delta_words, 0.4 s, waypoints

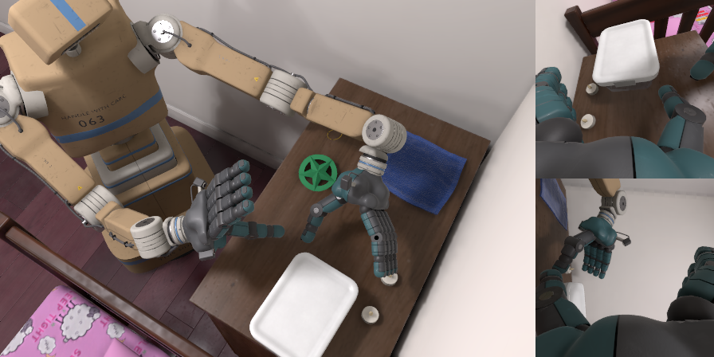R -52 920 428, 96 -24 11, -24 -97 -3, 156, tips 0 -124 161, 43 121 166, 14 121 166, -14 121 166, -43 121 166. L 103 1032 385, -38 53 -76, -81 22 55, 156, tips 0 79 181, 43 -114 171, 14 -114 171, -14 -114 171, -43 -114 171. Camera 1126, -5 88 48, 100 5 0

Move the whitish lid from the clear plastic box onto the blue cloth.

R left 5 away 5 tipaway 0t500500500i500501499m500501499r500501499l500501499 L left 11 up 18 near 13 tipaway 5 ccw 1 tipright 3t500535487i500493495m500493495r500493495l500493495
